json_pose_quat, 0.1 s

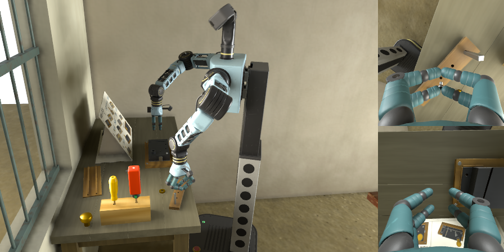R 444 -98 100, 1 -1 -100, -34 94 -1, 28, tips 19 -22 131, 19 22 131, -19 22 131, -19 -22 131. L 175 399 42, -6 6 -100, 72 70 0, 0, tips 19 7 109, 19 -7 108, -19 -9 108, -19 9 108. Base. Camera -80 1470 830, 19 -90 -40, -98 -22 2
{"right": {"position": [0.444, -0.098, 0.100], "rotation": [0.004, -0.175, 0.985, -0.006], "gripper": 0.028, "thumb": [0.019, -0.022, 0.131], "index": [0.019, 0.022, 0.131], "middle": [-0.019, 0.022, 0.131], "ring": [-0.019, -0.022, 0.131]}, "left": {"position": [0.175, 0.399, 0.042], "rotation": [0.040, -0.388, -0.921, -0.018], "gripper": 0.000, "thumb": [0.019, 0.007, 0.109], "index": [0.019, -0.007, 0.108], "middle": [-0.019, -0.009, 0.108], "ring": [-0.019, 0.009, 0.108]}, "base": [0.000, 0.000, 0.000]}

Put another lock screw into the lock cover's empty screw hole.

{"right": {"thumb": [0.019, -0.023, 0.131]}, "left": {"position": [0.181, 0.391, 0.045], "thumb": [0.019, 0.006, 0.108], "index": [0.019, -0.006, 0.107], "middle": [-0.019, -0.006, 0.107], "ring": [-0.019, 0.006, 0.107]}}
